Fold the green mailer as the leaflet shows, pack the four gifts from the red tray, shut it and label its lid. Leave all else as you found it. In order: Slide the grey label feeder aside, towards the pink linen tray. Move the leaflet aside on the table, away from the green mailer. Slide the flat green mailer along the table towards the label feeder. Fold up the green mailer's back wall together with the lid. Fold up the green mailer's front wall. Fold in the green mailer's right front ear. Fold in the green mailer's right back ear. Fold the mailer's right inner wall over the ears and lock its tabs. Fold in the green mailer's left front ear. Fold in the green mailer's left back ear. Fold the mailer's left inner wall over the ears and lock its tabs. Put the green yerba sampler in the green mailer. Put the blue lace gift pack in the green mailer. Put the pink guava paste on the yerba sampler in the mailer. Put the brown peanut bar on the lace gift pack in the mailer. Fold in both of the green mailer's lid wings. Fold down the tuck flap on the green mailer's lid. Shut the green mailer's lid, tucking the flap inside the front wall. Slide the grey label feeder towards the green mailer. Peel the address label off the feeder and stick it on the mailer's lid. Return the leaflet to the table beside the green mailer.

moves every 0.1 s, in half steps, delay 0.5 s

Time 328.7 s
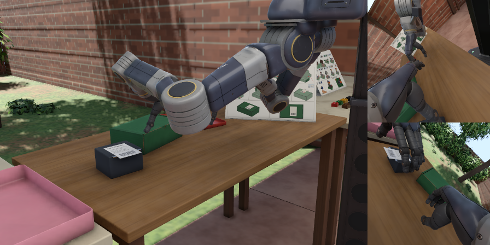C517 R518588554490599503406489532035t515522625i521572625m504572625r488572621l473574609e592580596 L488580520502598517430514429096t515533610i521373610m504373611r487373608l470378587e505551433

L496484529523472478500e548568548
L484488524524468482500e555566550
L469494519528464492500e563562549
L455504506528460502500e570556546
L447516493524456506500e577550545
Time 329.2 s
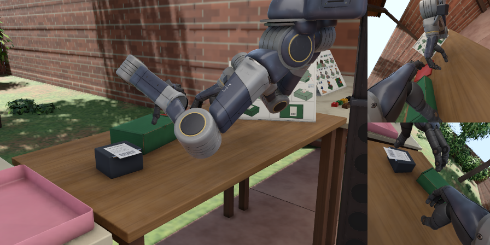C517 R518588554490599503406489532035t515522625i521572625m504572625r488572621l473574609e592580596 L489573535509591540449539423096t515533610i521373610m504373611r487373608l470378587e514570444

L444532474518452506500e581544544
L446554454511450504500e588540539
L453572438503448500500e591532533
L479574444504454492500e593522529
L519550482513470484500e586514524
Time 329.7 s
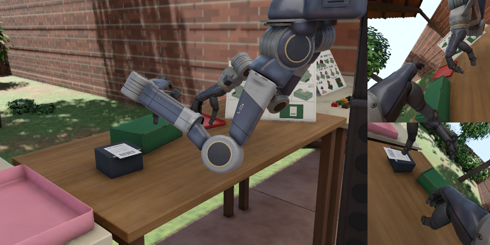C517 R518588554490599503406489532035t515522625i521572625m504572625r488572621l473574609e592580596 L480571540499577563479562424096t515533610i521373610m504373611r487373608l470378587e532586457

L548524517522486479500e577508516
L559512523525492477500e569504504
L558516513521492475500
L554520502518492475500
L550522491515494477500e556494474
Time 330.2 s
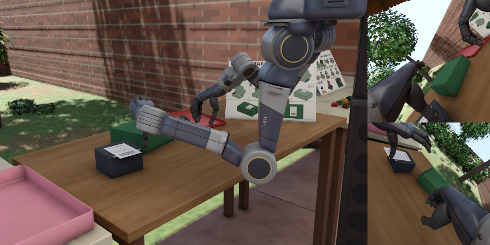C517 R518588554490599503406489532035t515522625i521572625m504572625r488572621l473574609e592580596 L468588528473572563515568428096t515533610i521373610m504373611r487373608l470378587e557594466

L545522483509494479500e549492462
L542524472506492479500e546488449
L533520464503492482500e539486446
L525516461500494484500e527484446
L518512459498494488500e519482445
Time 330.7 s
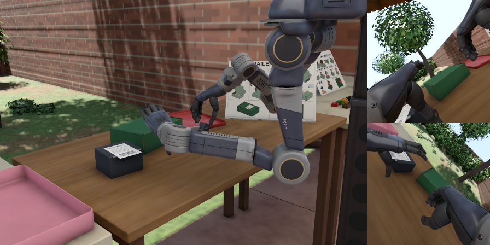C517 R518588554490599503406489532035t515522625i521572625m504572625r488572621l473574609e592580596 L484593532482564575537575445096t515533610i521373610m504373611r487373608l470378587e575594464

L512506458496494493500e513482442
L505500456493494495500e505482441
L494498450490492498500e498478439
L484496440487490503500e495474439
L476494434484490509500e491474440
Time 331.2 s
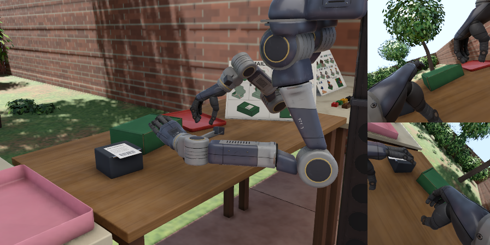C517 R518588554490599503406489532035t515522625i521572625m504572625r488572621l473574609e592580596 L492598523488564576553569450096t515533610i521373610m504373611r487373608l470378587e584589449

L470486436482490510500e485474442
L468478443483492511500e482474447
L469470451486492514500e480474454
L469466460487494516500e478476458
L470464468489496515500e477478464
